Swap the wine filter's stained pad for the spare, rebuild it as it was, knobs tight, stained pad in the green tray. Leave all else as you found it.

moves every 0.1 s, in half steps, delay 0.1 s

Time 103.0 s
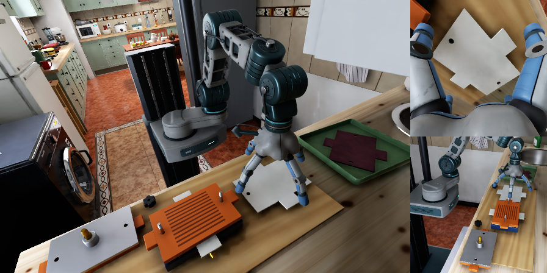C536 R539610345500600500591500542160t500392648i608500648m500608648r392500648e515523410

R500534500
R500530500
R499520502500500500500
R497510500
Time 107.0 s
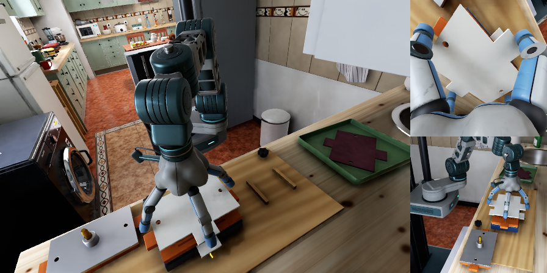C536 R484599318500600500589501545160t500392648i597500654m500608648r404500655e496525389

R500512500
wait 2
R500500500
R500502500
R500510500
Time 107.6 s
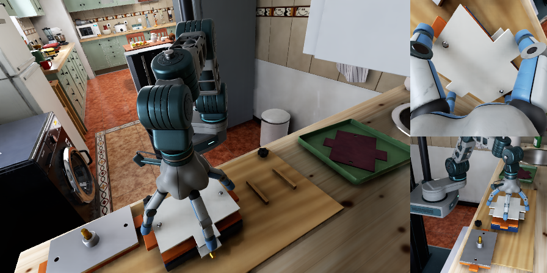C536 R484601318500600500589500545160t500392648i597500654m500608648r404500655e496525388

R500520500
R500526500
R500526500
R499520502
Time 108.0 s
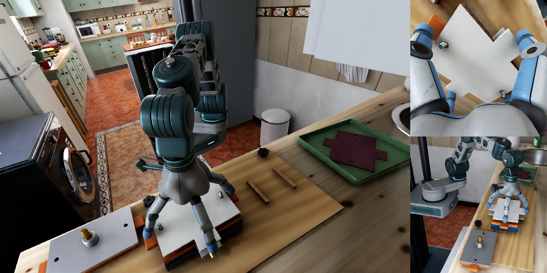C536 R484606318500600500589500545160t500392649i597500654m500608648r404500655e496526388

R500514500
R500508500
hold
hold
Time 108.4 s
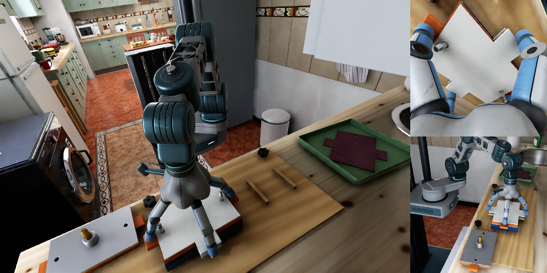C536 R484608318500600500589500545160t500392648i597500654m500608648r404500655e496526387

R500500500500502500500i492500503r510500503
R500498500i497500501r503500501
R500496500t500499499i501500500m500501499r499500500
R500494500t500496497i503500500m500504497r496500500
R500492500t500494495i505500499m500506495r495500499
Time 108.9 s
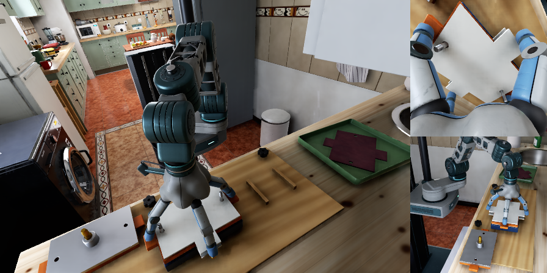C536 R484608318500600500590500544160t500392648i598500654m500608648r403500654e496526387

R500488500t500499499i513500492m500502498r487500492
R500482500t500504503i509500494m500497502r491500494
R500472500500502500500i505500496m500495504r494500496
R494454501500510500500t500504503e499498504
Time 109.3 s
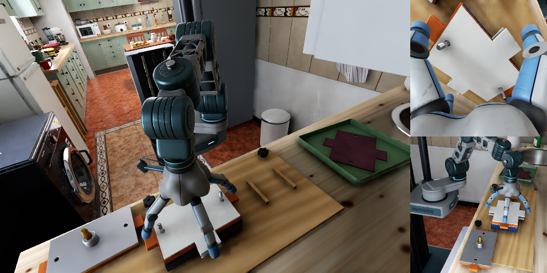C536 R484606318500600500590500544160t500389646i608500649m500612645r393500649e496526388

R483440499501522498500i499500501r501500500e493498502
R443452494501546498500i499500501e476500488
R401474489500570500500m500499501e461502475
R378492485500582500500e450508467
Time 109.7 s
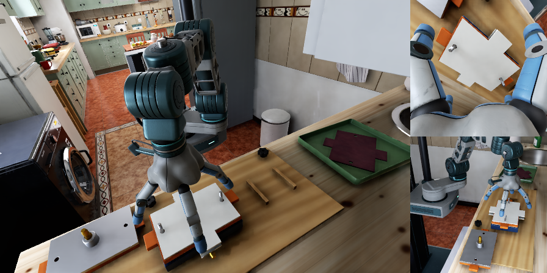C536 R479595318500600500596500527160t500393649i608500648m500608648r393500649e494525388

R374498487500582500500e444512462
R374500490500580500500e439518458
R372502489500578500500e433518456
R375502488500576500500
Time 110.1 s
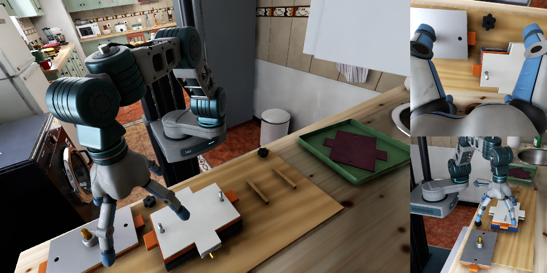C536 R452594315500600500594500467160t500393649i607500649m500607649r393500649e483528380

R381502488500574500500
R398504489499568502500
R418508493499556502500
R450512495499540502500
